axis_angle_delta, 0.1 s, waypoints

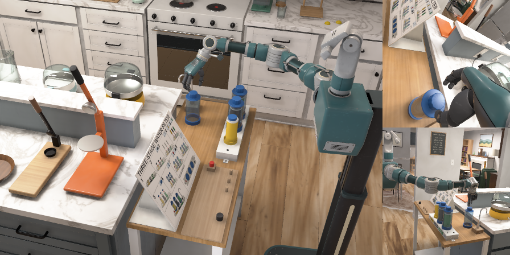R 633 -418 1075, 0 0 -100, 72 69 0, 57, tips 14 11 124, 24 82 126, 6 83 125, -10 40 66, -21 39 60. Base. Camera 416 1377 2185, 10 -79 -60, -99 -14 2

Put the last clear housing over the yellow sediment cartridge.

position: 0.5 -0.3 -1.6; rotation: -0.28 -0.20 0.94 1.2; gripper: 5.7; thumb: 0.0 0.0 0.0; index: 0.0 0.0 0.0; middle: 0.0 0.1 0.0; ring: 0.0 0.0 0.0; little: 0.0 0.0 0.0
base: 0.0 0.0 0.0
